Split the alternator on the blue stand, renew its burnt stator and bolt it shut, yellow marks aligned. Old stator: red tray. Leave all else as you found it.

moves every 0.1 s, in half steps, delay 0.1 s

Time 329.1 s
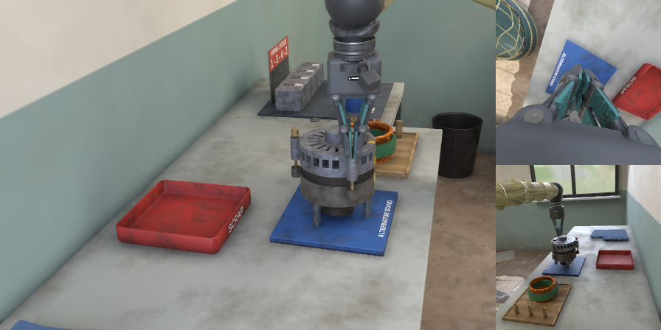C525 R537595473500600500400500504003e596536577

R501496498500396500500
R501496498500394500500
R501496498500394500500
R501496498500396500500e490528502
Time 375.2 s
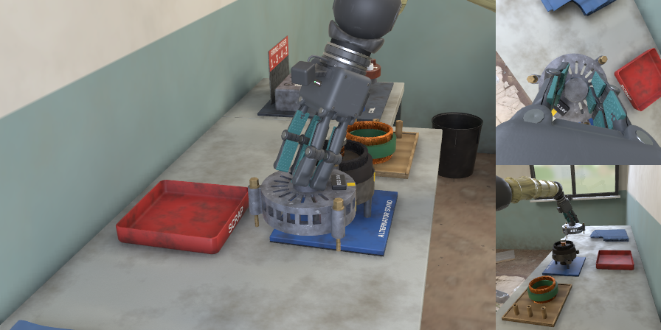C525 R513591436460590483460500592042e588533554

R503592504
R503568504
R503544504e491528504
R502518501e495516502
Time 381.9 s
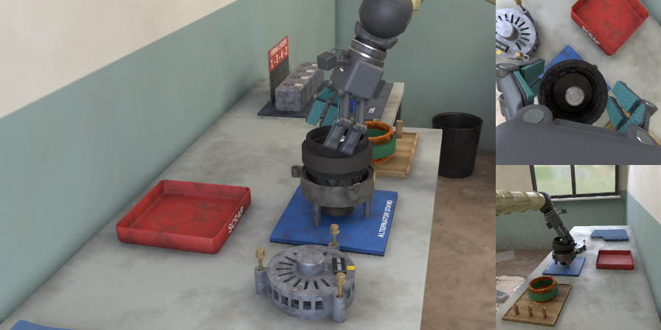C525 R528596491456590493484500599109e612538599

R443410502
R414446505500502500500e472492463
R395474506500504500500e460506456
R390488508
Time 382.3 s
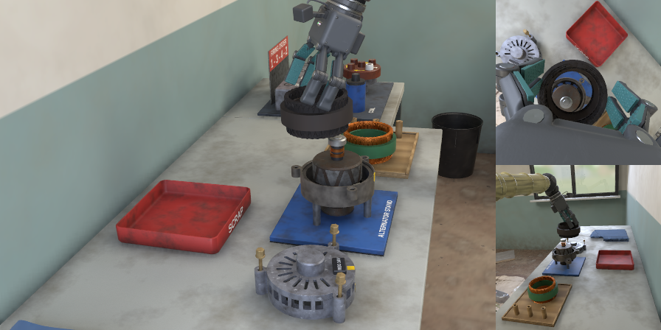C525 R517578491457590493485500599108e610532594

R393488505501504503500
R393488505
R393492505499504502500
R393494507500504500500
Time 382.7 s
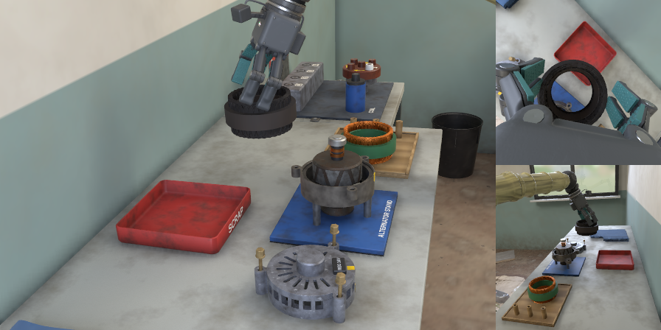C525 R492578493457590494487500599108e600534582

R393500507
R395512506501504503500
R414538505
R439568504
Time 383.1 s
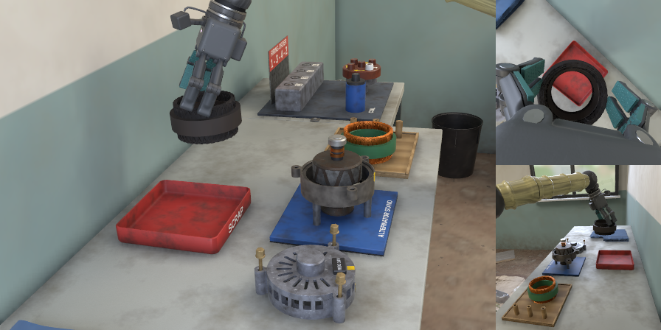C525 R468580495457590495489500599108e590539567

R467588503
R490590502
R503576499
R505550498e493534510
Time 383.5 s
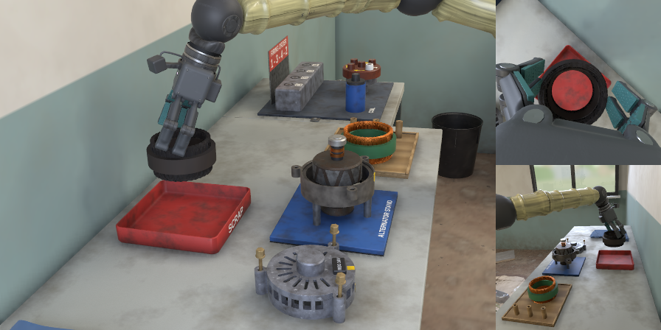C525 R459600496456590496490500600108e585549563

R505524498e494522503
R505506498e499506502
Re499494497
hold
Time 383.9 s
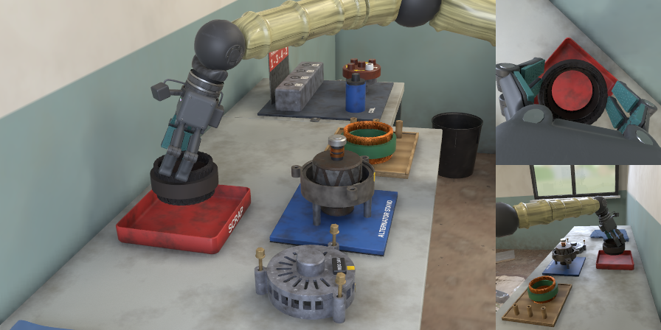C525 R459609495456589496490500600108e584554565

hold
R504504502
R504520502
R504538500
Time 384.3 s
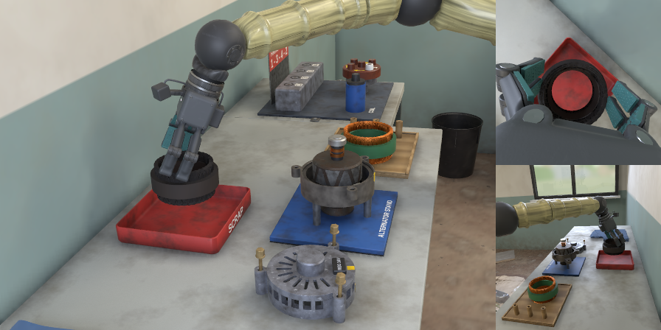C525 R459609495456589496490500600108e584554565

R504548497
R504542497499500497500
R504530500
R504518500
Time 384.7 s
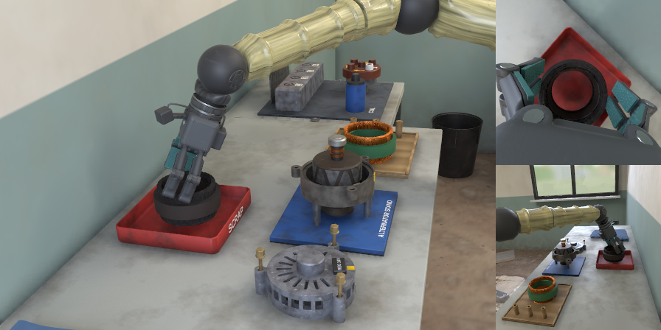C525 R459621495456590496490500600108e583559565

R504514500
R503504499
hold
R503502499498502499500
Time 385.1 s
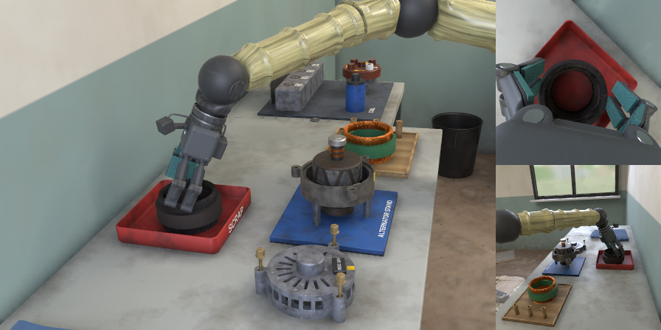C525 R459624495456590496490499599108e583560565

hold
hold
R502508501497500501510
hold
R500504500
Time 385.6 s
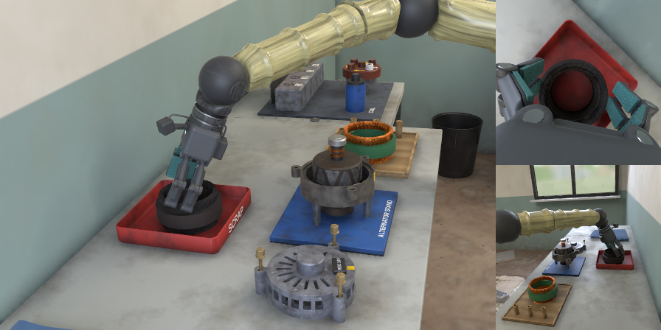C525 R459625495456590496490499600112e583560565

R500482500
R501460498
R501430498
R501410498
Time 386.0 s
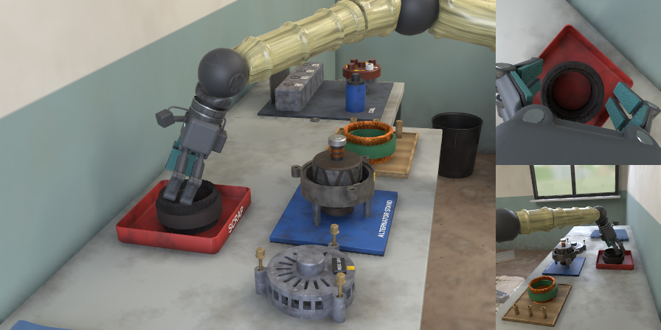C525 R459619495456590495490500600112e583559566

R503396499
R505398503501502498500
R526418516501504498500
R551442531500506500500
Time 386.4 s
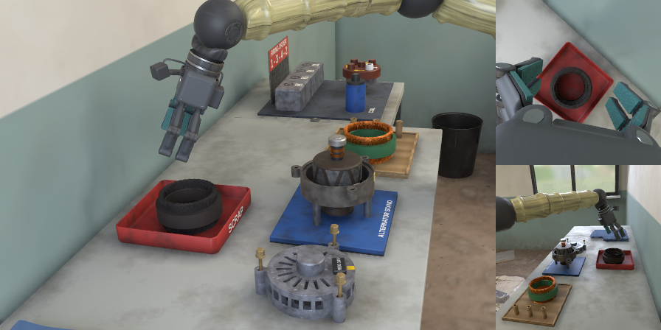C525 R460598496456590496491500600112e585550564

R573466550500508500500
R587484559501508498500
R593498560501510498500e557490593
R593502560499510497500
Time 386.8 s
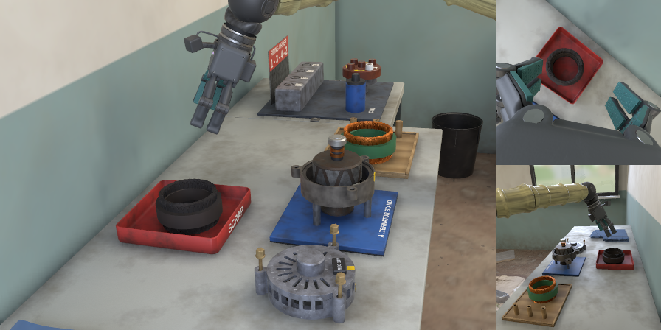C525 R477591507456590499497500600112e595542579

R594502563500510496500
R594502563500510496500
R593500560499510497500
R593502560499510497500
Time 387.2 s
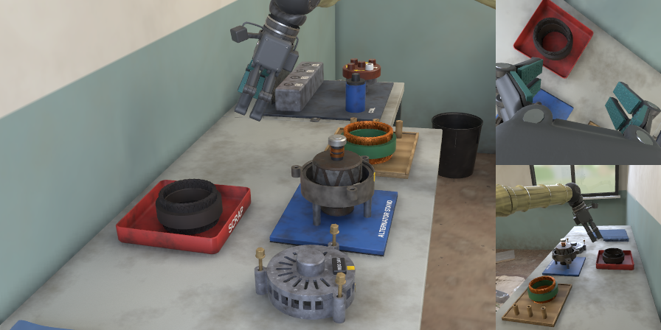C525 R497591520457590502505500600112e608541598

R593502560500510496500
R593500560502510496500
R593500560501510498500e572518565
R595502561501510498500e575524564
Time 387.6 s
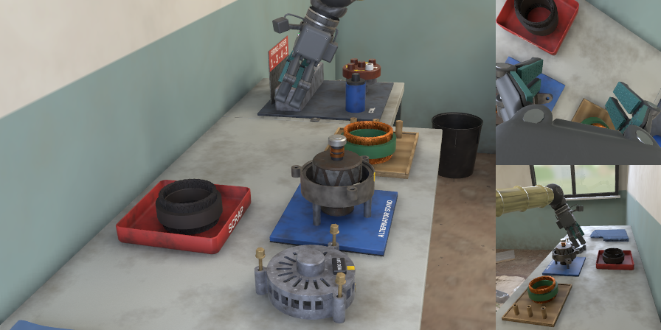C525 R517591533457590505512500599112e624542613

R594502563499510497500e578526561
R593502560499510497500e579528557
R593504560501510498500e579534555
R593508560501510498500e580538551
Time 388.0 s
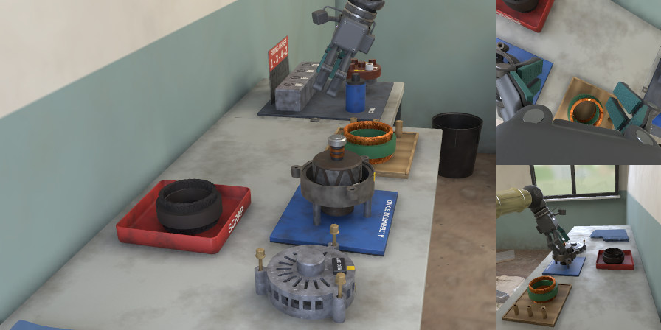C525 R537592547458590508519501598112e641548627

R586524556502510496500e573544545
R574546548502510496500
R548568530
R523582512
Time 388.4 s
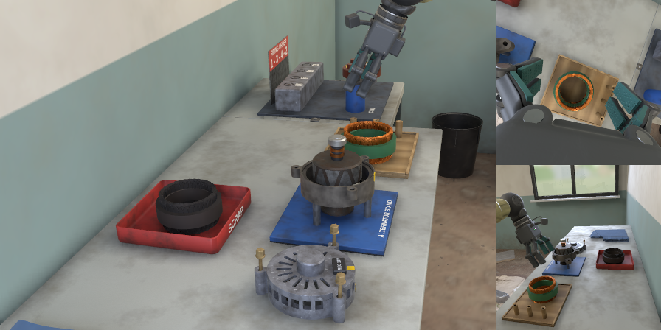C525 R554599558459590511526500597112e658557638

R505570503
R501548498
R501522498
hold
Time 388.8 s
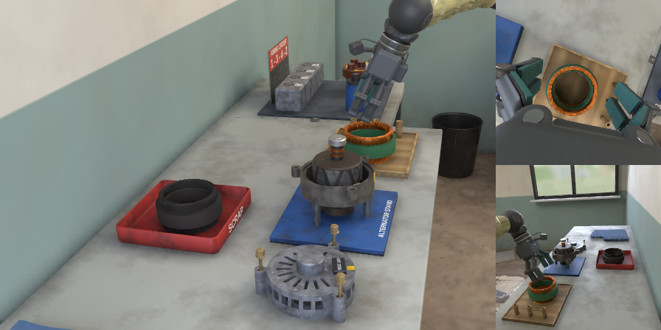C525 R555612559460591512526499597112e660563640

hold
hold
R501512498
R501528498
R503540499
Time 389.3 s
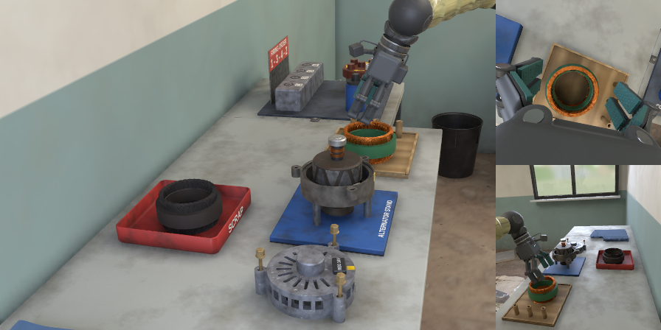C525 R555612559460591512526499596112e660563640

R502542501
R500536500499500502500
R501528498
R501516498
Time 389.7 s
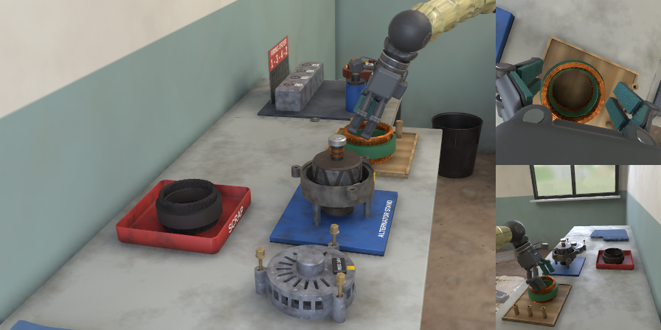C525 R556622559459591511526500596112e660566640

hold
hold
hold
hold
R500498500500500500483
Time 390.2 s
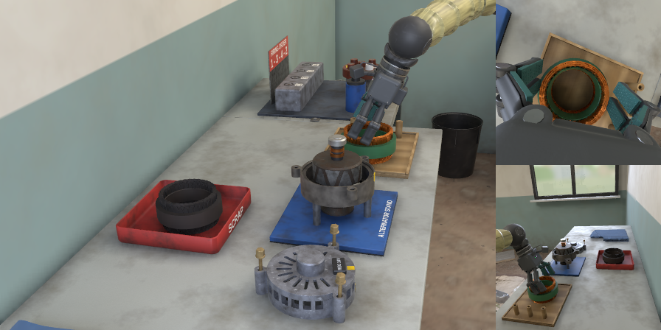C525 R556624559459591511526500596112e660566641

hold
hold
hold
R501496498
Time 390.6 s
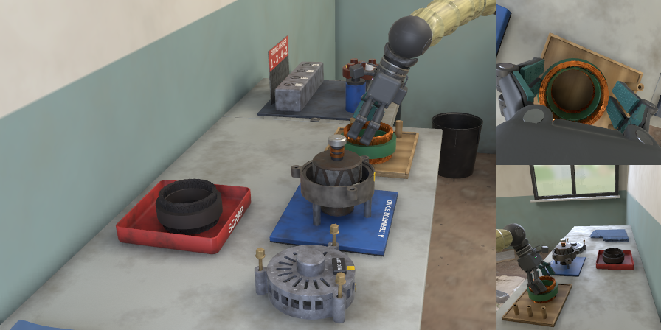C525 R556624559459591511526500596109e660566641

R501482498
R501460498
R501424498
R503394495
R503382495e497474494
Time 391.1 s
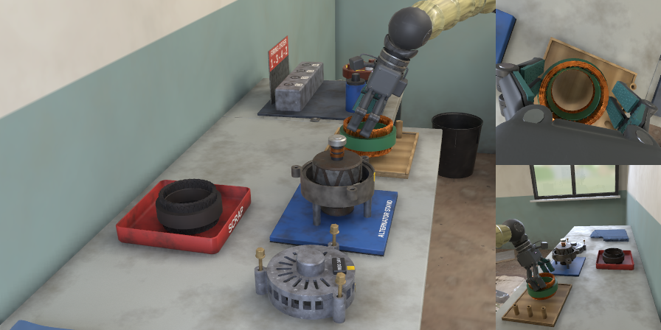C525 R556617559459591511526500596109e661564640

R499382493e491470491
R493388483501498498500
R488392467501494498500
R481408441500490500500
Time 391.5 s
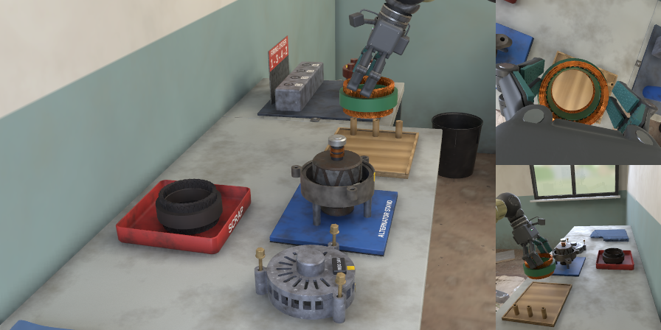C525 R555594558460591511525500597109e659557638

R472428420500486500500
R465458407500484500500
R462476401500482500500
R465488398500482500500e429464447
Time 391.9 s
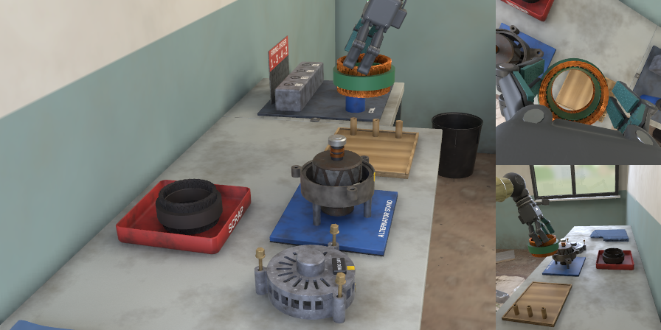C525 R549580542459591507516500599109e648545630

R465492398500482500500
R463494399500482500500
R463492399500482500500
R464492397498480499500
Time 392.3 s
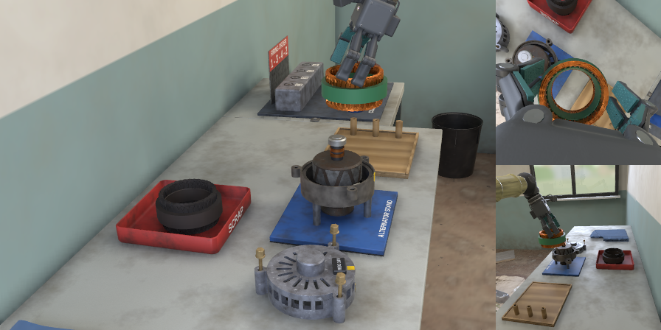C525 R540579521459591502503500600109e632537617

R464492400500482500500
R467494408500484500500
R472496420499486502500e449494446
R481500445499490502500e464504465
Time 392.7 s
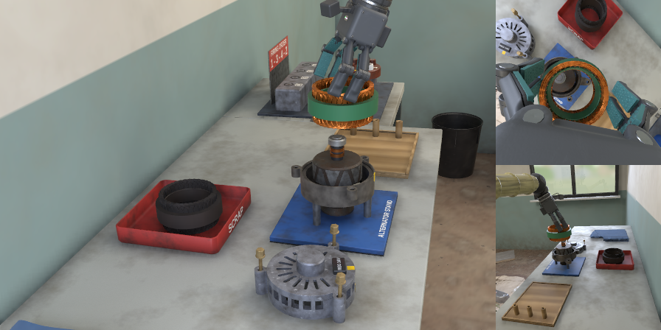C525 R532580499459591496489500599109e619531603

R491502470500494500500e481502481
R498498487500496500500e493500492
Re500498500
hold
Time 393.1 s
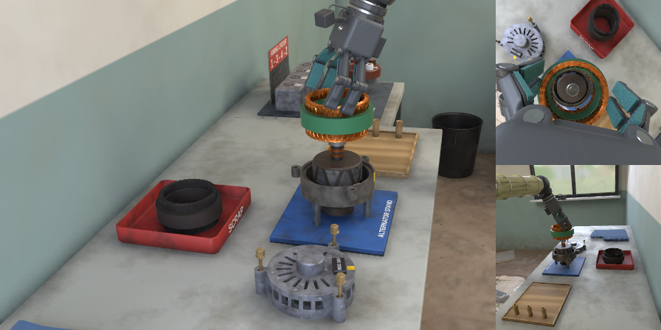C525 R529581491458591493484500599109e613532597

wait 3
R504490500
hold
hold
R503490499499500497500
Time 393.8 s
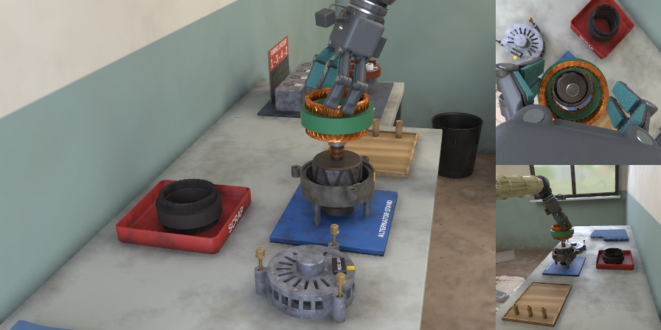C525 R529581491458591493484500599109e613532598

hold
hold
R504508500
R504526500
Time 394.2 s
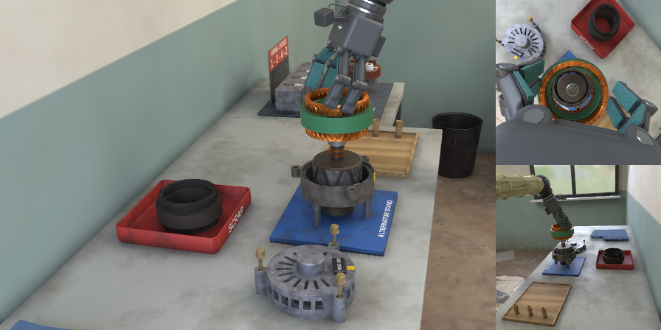C525 R529581491459591493484500599109e613532598

R504542500
R504548500
R505544498
R505532498
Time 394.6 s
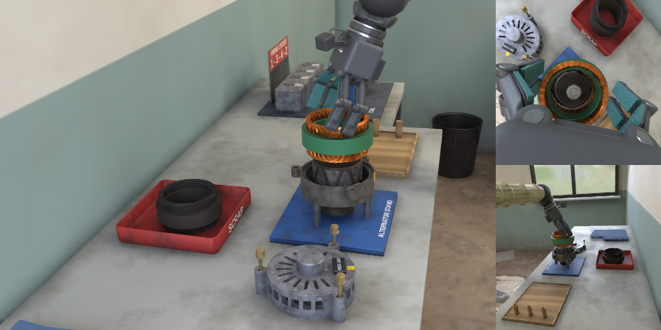C525 R529592491459591493484500599109e612535599

R503526499
R503526499
R504528500
R505526498
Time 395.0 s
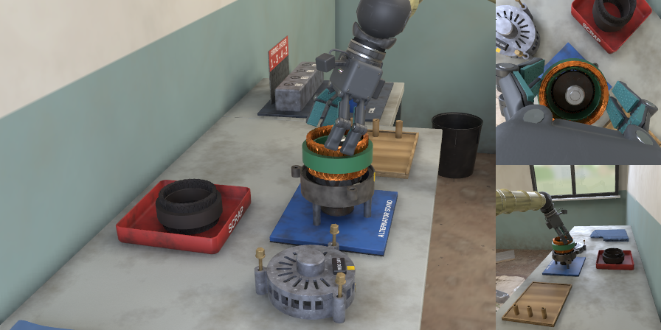C525 R529601491459591493484500599109e611538599

R503522499
R503518499
R504508500
hold
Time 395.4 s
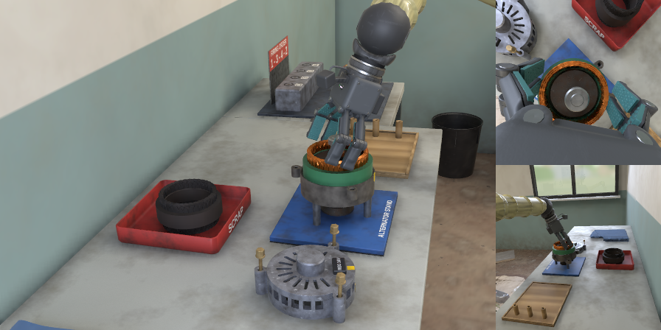C525 R529606491459591493484500599109e610541599

hold
R503504499500500500510
hold
R503492499
R500476500
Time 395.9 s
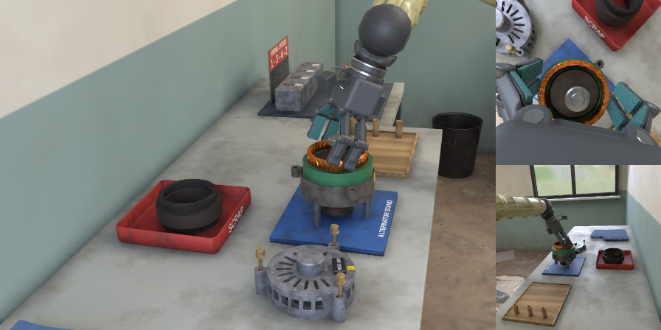C525 R529607491458591493484500599112e610541599

R499456497e504490497
R499440493e504484493
R493442474500496500500
R483456442500492500500
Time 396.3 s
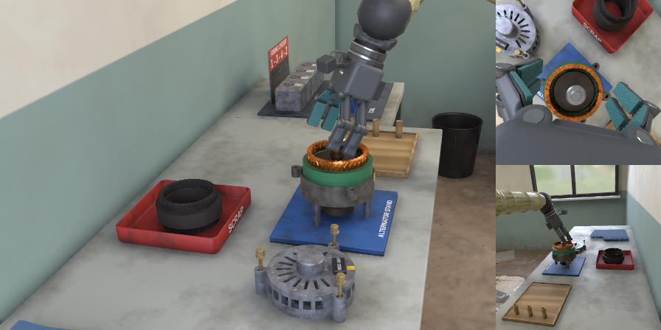C525 R529598490459591493484500599112e611538599

R476476417500490500460
R474490403500488500460
R472496402501486503461
R471500401499486502500e452498423
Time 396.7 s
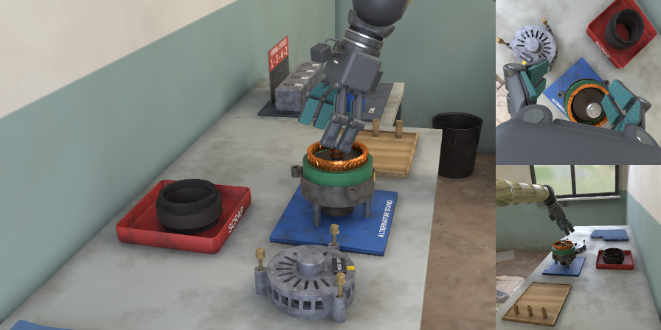C525 R524592474460591490476500597089e603533586

R472502399499486502500e452506423
R472504402499486502500
R473514405498486504500
R474530407498488504500
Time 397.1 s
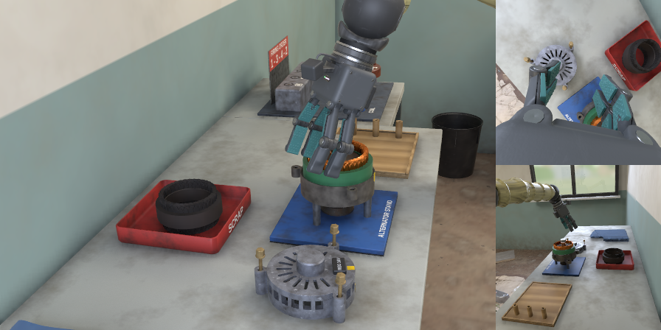C525 R518592453460591486466500594070e593534568

R478552425499490502500
R486570454499494502500
R493570478499496502500
R498552495
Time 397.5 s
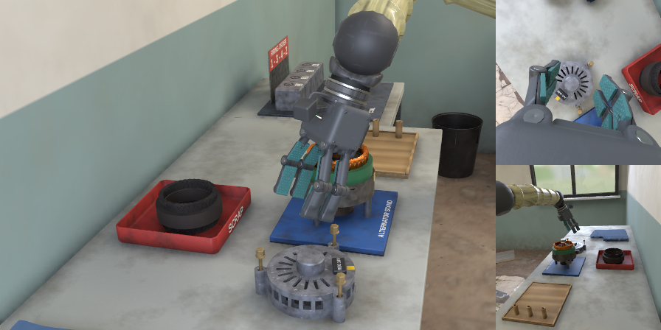C525 R514602437461590483460500592070e586538555

R500530500499500502500
R502512501
hold
hold
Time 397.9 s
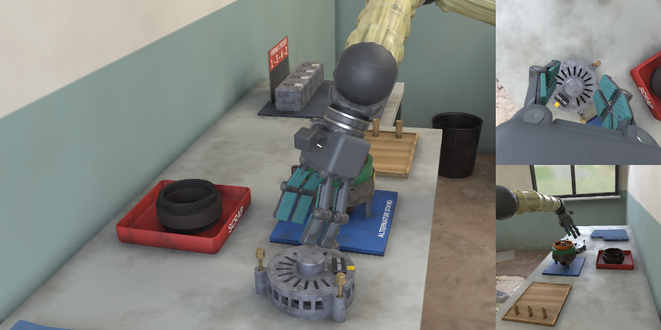C525 R513610436460590482459500591070e585541554

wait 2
R500500500
R497500501
hold
R500500500
hold
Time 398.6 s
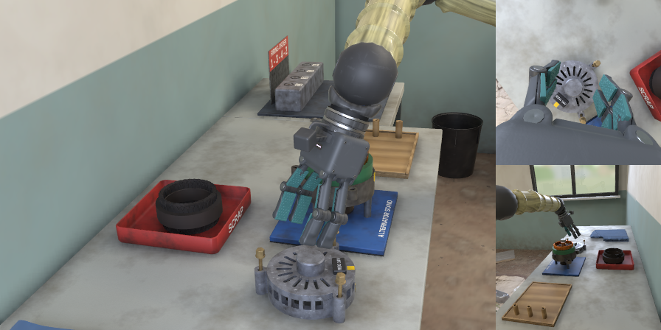C525 R513610436460590482459500591070e585542554

hold
R500514500
R502530501e494520503
R502544501
R500548500
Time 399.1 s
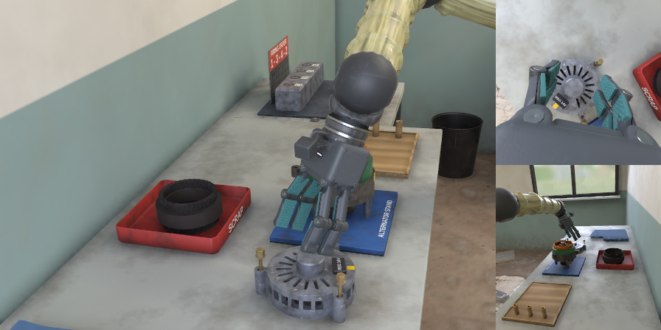C525 R513615436460590482459500591070e584543555

R501540498
R503530499
R502518501
R500506500
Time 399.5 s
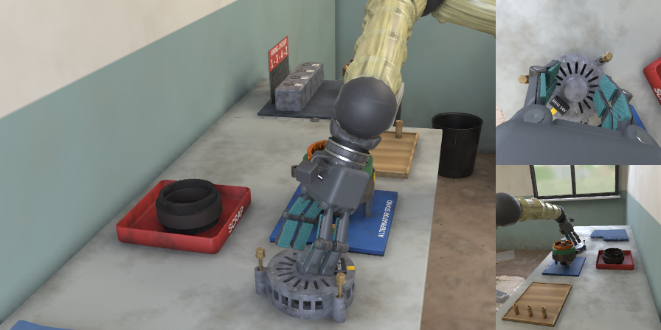C525 R513623436460590482459500591070e582547554

hold
hold
R500498500500500500460
R500500500500500500460
R500500500500500500460
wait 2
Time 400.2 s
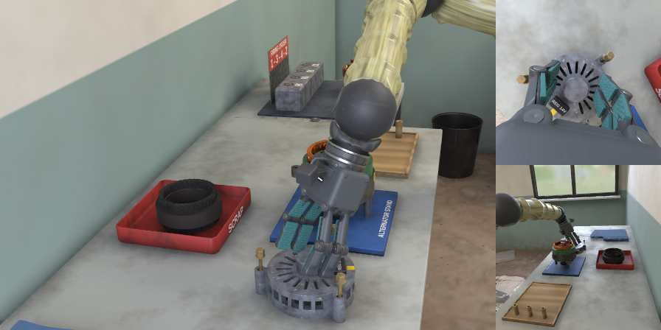C525 R513623436460590482459500591070e582548554

R500498500500500500460
R500498500500500500460
R500498500500500500490
R500496500500500500490
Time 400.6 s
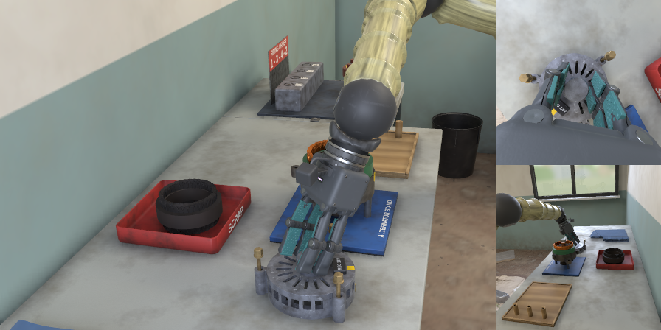C525 R513623436460590482459500591042e582548554

R500480500500500500490
R501456498
R503426499
R503402499
